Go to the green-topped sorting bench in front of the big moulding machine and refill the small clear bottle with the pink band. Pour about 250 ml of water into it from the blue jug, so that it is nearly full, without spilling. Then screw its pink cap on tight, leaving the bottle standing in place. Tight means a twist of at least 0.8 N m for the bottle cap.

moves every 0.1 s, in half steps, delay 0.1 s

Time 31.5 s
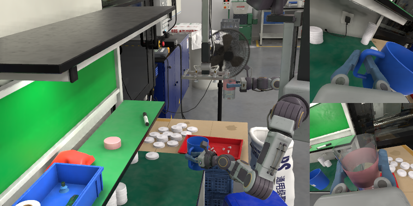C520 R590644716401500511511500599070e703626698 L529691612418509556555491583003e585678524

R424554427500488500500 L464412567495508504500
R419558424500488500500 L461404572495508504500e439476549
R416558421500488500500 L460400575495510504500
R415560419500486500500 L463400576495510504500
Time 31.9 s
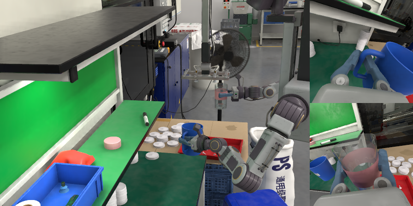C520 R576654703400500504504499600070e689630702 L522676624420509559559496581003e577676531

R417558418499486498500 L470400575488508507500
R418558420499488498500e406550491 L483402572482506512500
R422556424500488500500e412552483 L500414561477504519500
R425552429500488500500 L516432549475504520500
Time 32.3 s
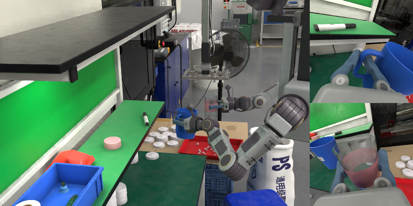C520 R561664689400500495495500600070e672638703 L518659637422510561562508578003e567670542

R436544439500490500500 L523448538475502520500
R446536448500492500500 L523456533478502517500
R460528463 L521460529480500516500
R472520474500496497500 L520464528481500515500
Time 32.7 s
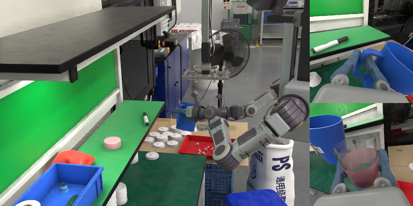C520 R550672678401499489489500599070e658646699 L521650644421510561561529574002e563665551

R485510484 L520466525481500515500
R493504495 L519468523483502514500e491478533
L515474519486502511500e494482528
L508480514491500507500e496486521
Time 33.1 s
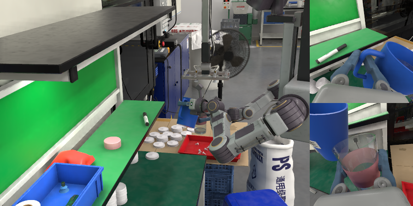C520 R547674675401501488488500599070e654648697 L525644648420510559557544569002e560660558

L505488509495500504500e498490514
Le498494507
hold
hold
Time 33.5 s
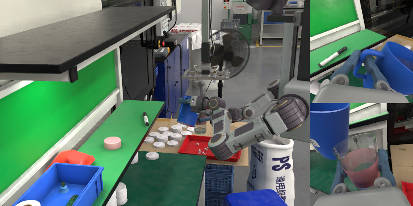C520 R547674675401501488488500599070e654648697 L526642650420510559556549567002e559658560

hold
hold
L500498500500500500500
hold
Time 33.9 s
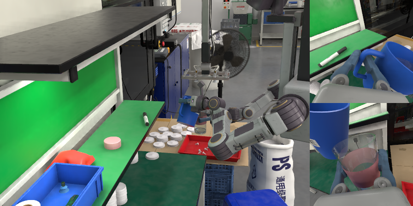C520 R547674675401501488488500599070e654648697 L526642649420510559556549567002e559658560

R497498502
hold
hold
hold
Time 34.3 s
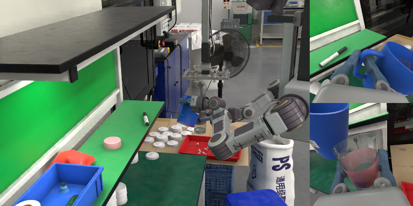C520 R547674676401501488488500599070e654648697 L526642649420510559555549567002e559658560

R500500500
hold
hold
hold
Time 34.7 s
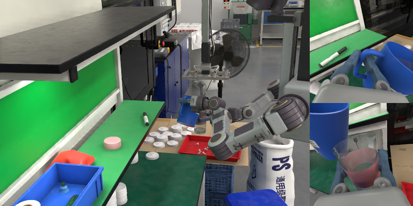C520 R547674676401501488488500599070e654648697 L526642649420510559555549567002e559658560

hold
hold
L501492504498498504500
L503488507495498509500
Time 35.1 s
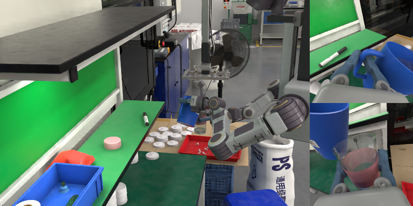C520 R547674676401501488488500599070e654648697 L526642649420510559555549567002e559658560

L510480515489498512500
L515476522484500512500
L521468527478500517500
L522464528473500521500
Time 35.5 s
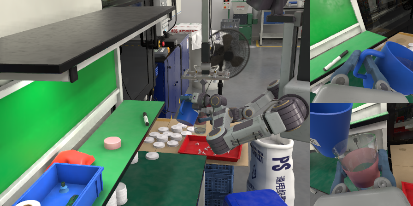C520 R547674676401501488488500599070e654648697 L527640652419508558551558564002e558654564

L520468525475500520500e496464534
L513478520480502516500
L508488514486502511500
L506492508492500506500
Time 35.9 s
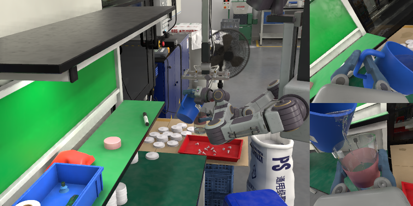C520 R547674676401501488488500599070e654648697 L531635656418507556542574552002e557647570

L504492505495500504500
L504494505495500504500
hold
L502496503497500502500
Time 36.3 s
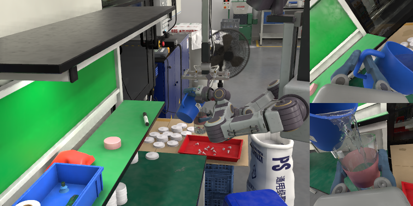C520 R547674676401501488488500599070e654648697 L532634657418507556540577549002e557645571

L501496504497500502500
L501494504495500504500
L501496504495500504500
L502496503
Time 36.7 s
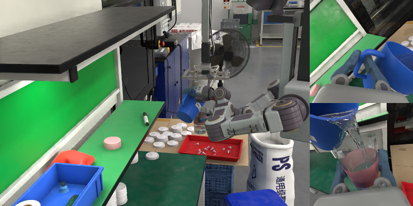C520 R547674676401501488488500599070e654648697 L532633658417507556538579547002e557644572

L502496503497500502500
L502494503497500502500
L501494504497500502500
L501496504497500502500
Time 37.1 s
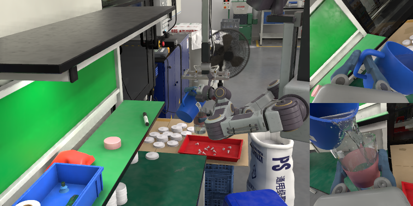C520 R547674676401501488488500599070e654648697 L533633658417506556537581545002e556643572

L502496503497500502500
L502496503495500504500
L502496503
L501496504497500502500
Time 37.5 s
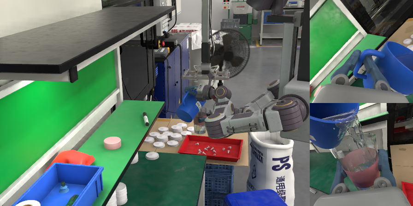C520 R547674676401501488488500599070e654648697 L533632659417506556535583543002e556642573

L504496505497500502500
L504496505495500504500
L502496503
L501496504497500502500
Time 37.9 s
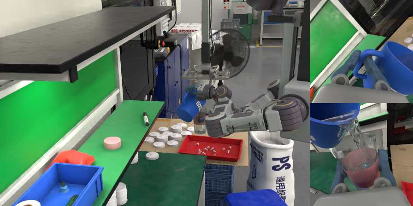C520 R547674676401501488488500599070e654648697 L534632660417506555534585541002e556641574

L501496504497500502500
L501496504495500504500
L502496503
L502496503497500502500
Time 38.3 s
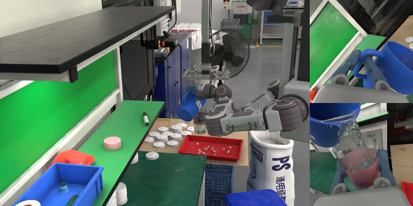C520 R547674676401501488488500599070e654648697 L534632660417506555532586539002e557640574

L502496503497500502500
L501496504495500504500
L502496506495502504500
L504496505497502505500
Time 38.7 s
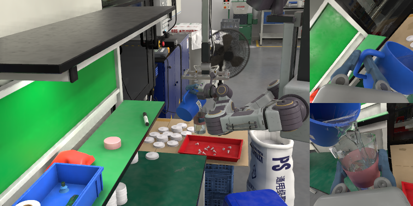C520 R547674676401501488488500599070e654648697 L534631661417506555530588537002e557640575

L504496505
L502496503497500502500
L502496503497500502500
L504496505495500504500
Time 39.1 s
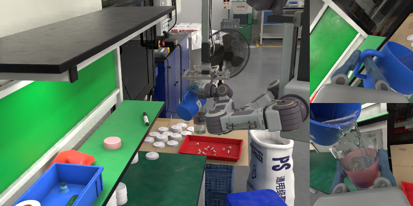C520 R547674676401501488488500599070e654648697 L535631661417505556529589535002e557639575

L502496506495500504500
L502496506495500504500
L501496504495500504500
L502498503
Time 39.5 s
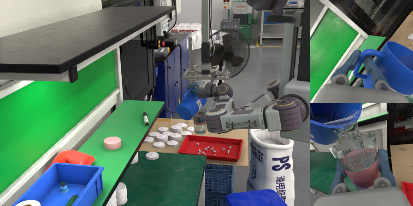C520 R547674676401501488488500599070e654648697 L536630662417505555527591533002e557638576

hold
L500500500502500499500
L490504490513500490500
L480512478523500481500
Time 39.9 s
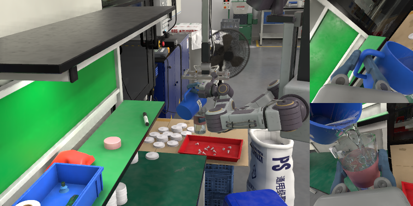C520 R547674676401501488488500599070e654648697 L536630662417505555527591532002e557638577

L476518470531500475500
L475522469536500474500
L476522470537498473500
L475524472536498474500
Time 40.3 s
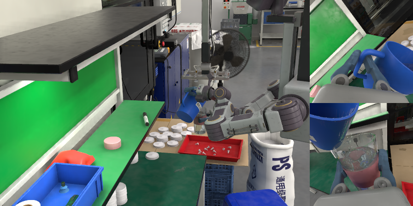C520 R547674676401501488488500599070e654648697 L532634657418507557540578549002e556644572

L476530470534498473500
L474536467533500474500e516558459
L471542464531500475500
L470544462533500477500
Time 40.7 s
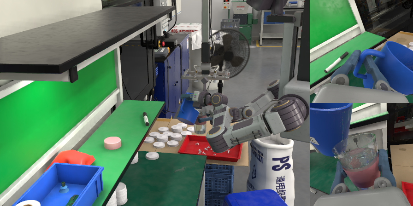C520 R547674676401501488488500599070e654648697 L528639652419508558551558564002e558653565

L470546462533500477500
L471544464530500476500
L480530475520500484500
L489514486
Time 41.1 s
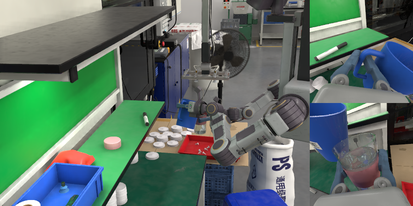C520 R547674676401501488488500599070e654648697 L523647645420509560558536573002e561662556

hold
R498498501
hold
hold
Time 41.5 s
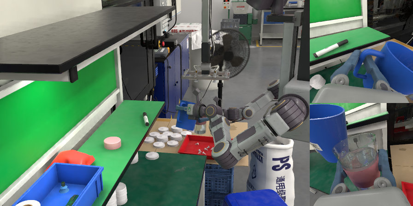C520 R547674676401501488488500599070e654648697 L522649644420509560559534573002e562663553

hold
L500498503502500499500
hold
hold
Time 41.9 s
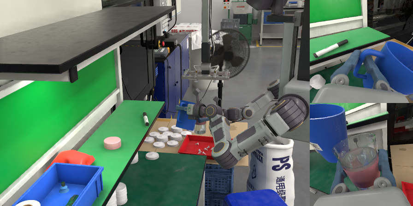C520 R547674676401501488488500599070e654648697 L522649644420509560559534573002e562663554

hold
hold
hold
L495506494505500496500
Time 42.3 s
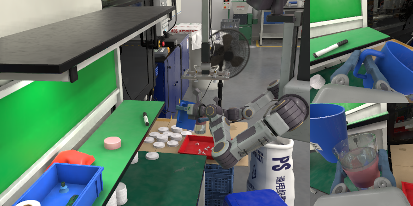C520 R547674676401501488488500599070e654648697 L522648645420509560559534573002e562663554

L490514487508500494500
L484524480514500489500
L479532473519500485500
L473540466523500481500
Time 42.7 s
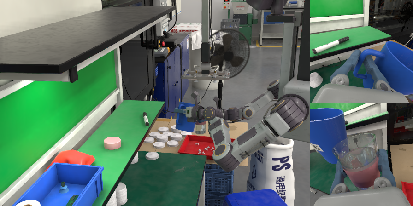C520 R547674676401501488488500599070e654648697 L520651642421509560560527575002e563664551

L471552454527498479500
L484570441527496479500e531530439
L501586430526496482500e540534435
L521594427522494485500
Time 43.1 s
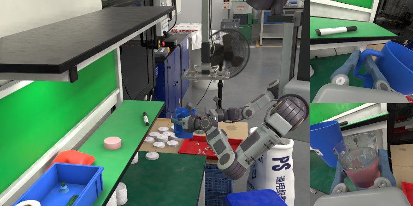C520 R547674676401501488488500599070e654648697 L516662634421509561562507578002e566668542

L534596427515492490500
L543594429511492491500
R500498500 L546596430509490493500
R505496491500496503500 L545596431509490493500
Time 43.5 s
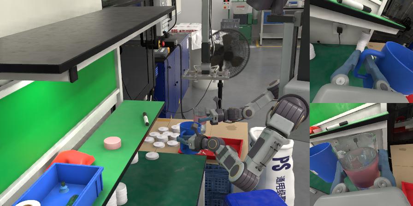C520 R547674676401501488488500599070e654648697 L522679620420509559559495581002e574674531

R513494477500490503500 L540598435508492494500e552520466
R521490463500482500500 L524596447506494495500
R530486451500476500500 L503592462503494498500
R538484439500472500500 L481580482500496500500
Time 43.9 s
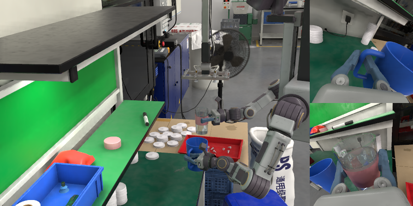C520 R550673671402500481481500598070e655647697 L528696609417509556555489583002e583677524

R542482431498468501500 L469568497496498501500
R540482432498468501500 L468554505494500502500
R535484438500470500500 L473542504493500503500
R528488452500476500500 L481534505494500502500
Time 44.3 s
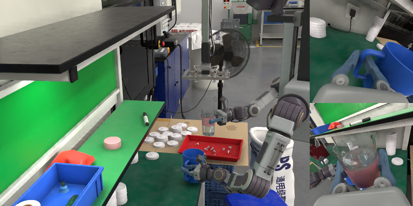C520 R557670659407499464464500593070e658644699 L523708608416508554554492584002e584679527

R521490465500482500500 L491530505494500502518
R512494480 L497520502
hold
hold
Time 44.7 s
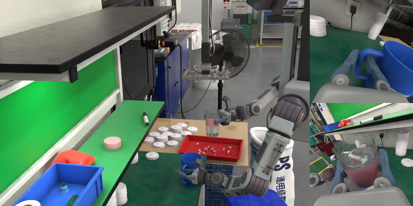C520 R561669654411500455455500589070e660642700 L522713609416509554554496584012e584680531

R500498500
hold
L502500499
L515498490498500501500
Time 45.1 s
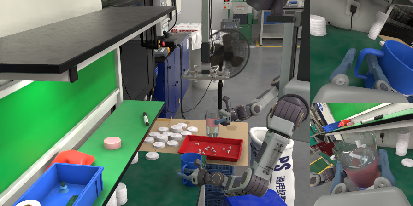C520 R561669653411500455455500589070e660642700 L522713609416509554554496584024e584680531

L532496479497500502500
L552488466495500504500e520498458
L560476457496498501500e523492446
L550452450495498497500
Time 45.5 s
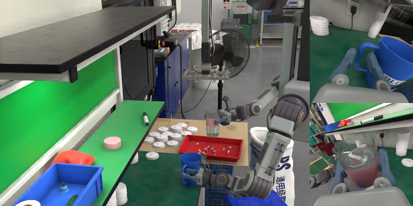C520 R561669653411500454454500589070e660642700 L528712605416509554554498584024e586680527

L525430444493496491540
L478414446492492483540
L436406452491490476540
L411402459490490472540
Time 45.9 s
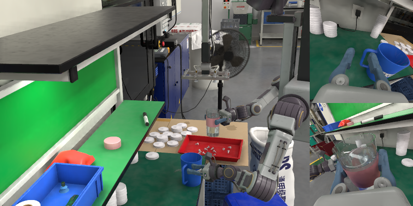C520 R561669653411500455455500589070e660642700 L531700595415518550551498586033e585673515

L403402462488490472534e416376449
L406406462488488472500e421358456
L410412462487488474500e437356466
L412416457487486474500e454374481
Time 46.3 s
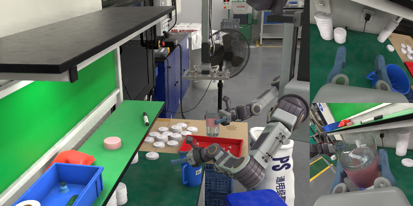C520 R561669653411500455455500589070e660643700 L516685590417534545546496589064e571654506

L413418455487486474500e462400500
L410416452488484472500e461430518
L404412451486484470500e456446538
L403408452487484467500e451454557
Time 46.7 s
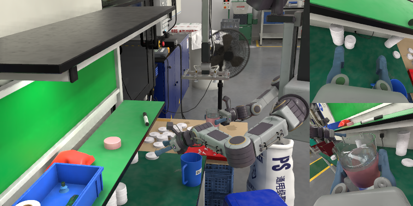C520 R561669653411500455455500589070e660642700 L498668582420550534537496593071e563635505

L404406457487484467500e447452575
L409408460487484467500e448440585
Re504506499 L420418467488486472500e455432587
L432428472490490478500
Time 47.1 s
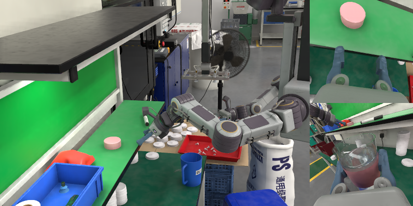C520 R561669653411500455455500589070e660642700 L483654574427564523528497596071e555627516

L448446480492492483500
L464462487493494488500
hold
L493494501
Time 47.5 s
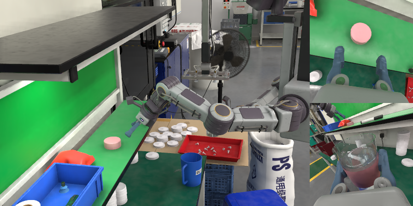C520 R561669653411500455455500589070e660643700 L472642569435574515522499598071e550616528

hold
hold
hold
hold
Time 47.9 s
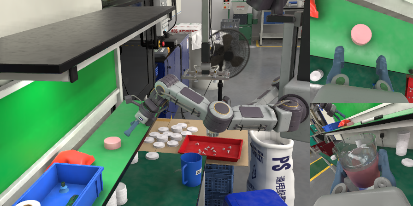C520 R561669653411500455455500589070e660643700 L472642569435575514522500598071e550615530

hold
Le500488497
L498500501e505478493
Le508468491
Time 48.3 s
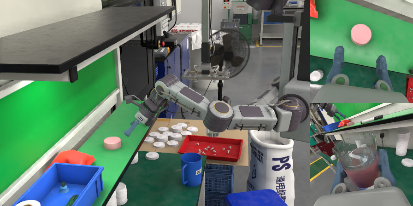C520 R561669653411500455455500589070e660643700 L472642570435574515522500598071e550615530

Le509466493
Le511464494
Le510464497
Le512464496
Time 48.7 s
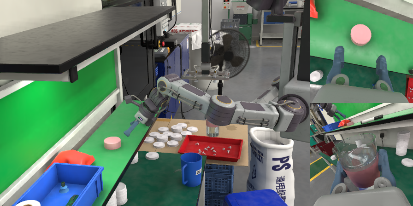C520 R561669653411500455455500589070e660643700 L471642570435574515522500598071e551609529

Le512462498
L501500502e512460503
Le514460504
Le513460507
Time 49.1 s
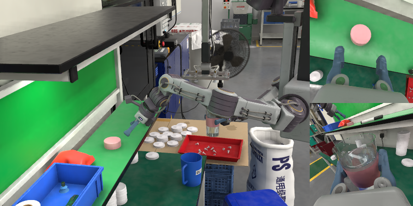C520 R561669653411500455455500589070e660643700 L471642570435574515522500598071e553602529

Le516458510
L499500498e516458513
R497498493 L490504500e509470521
R491494482500504500500 L478508502e498490527
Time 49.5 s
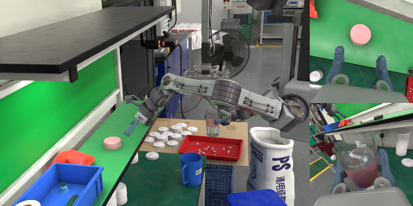C520 R561669653411500455455500589070e660643700 L471642570435574515522500598071e556595530

R484490467500506500500 L464516506e487510538
R478486453501508502500 L451524509
R473484437500512500500 L443528509
R469480425500514500500 L442528511
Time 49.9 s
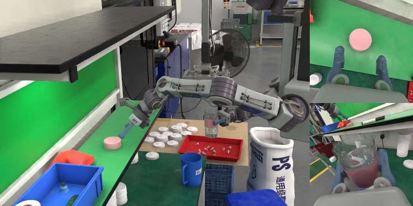C520 R558667647409499458458500591070e657644699 L465645571435575515522500598071e554595537

R463478412500516500500 L451528509
R459476404500518500500 L462528507
R459476404500518500500 L471528505
R462476410500518500500 L474530506
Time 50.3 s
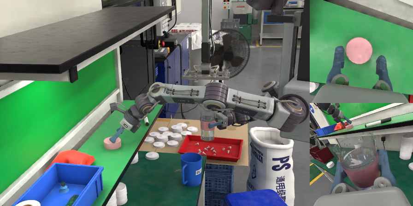C520 R551663632405499468468500595070e646649693 L457650572435575515522500598071e550603548

R469480423500516500500 L477530506
R474484436499512498500 L479528506501502502460
R481486451499510498500 L487518503501502502460
R486490463 L494508502500500503460
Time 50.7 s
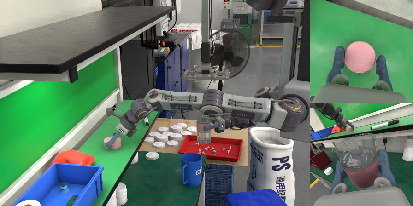C520 R545660619403499476476500597070e634653682 L453655573435575515523500597068e549612555

R491494476502504499500 L500488500498500501490
L504468499500500500490
R499498498 L525448496500500500490
L551438493
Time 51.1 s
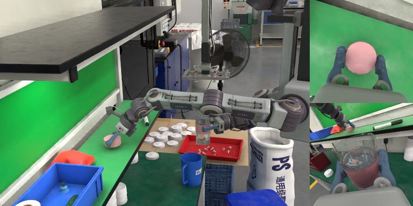C520 R544659615402500479479500598070e630654677 L453652573435574515523500597065e549612555

L588442501499508498500
L619456520500516497500
L635470544500526497500
L638478561500532497500e539460418
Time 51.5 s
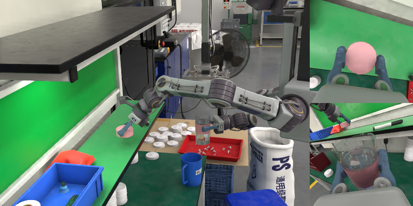C520 R544659615402500479479500598070e630654678 L468643574435574518527500596065e553597537

L636482573500538497500
L634486575499538498500
L634486578500538497500
L635484576500538497500
